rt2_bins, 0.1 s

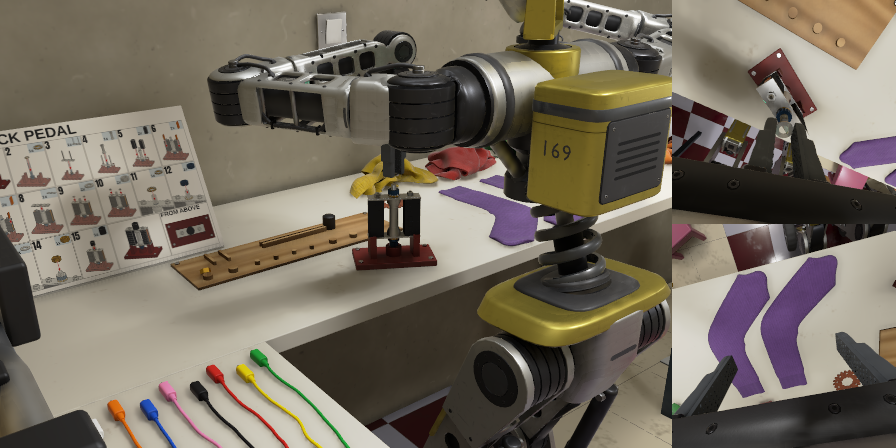R 299 -291 1052, 0 0 -100, 0 100 0, 110. L 306 56 999, 0 0 -100, 24 -97 0, 18. Base. Camera -619 805 1347, 78 -52 -36, -57 -82 -3

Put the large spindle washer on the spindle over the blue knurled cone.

0 128 128 128 128 128 128 0 128 128 125 128 128 128 220 128 128 128
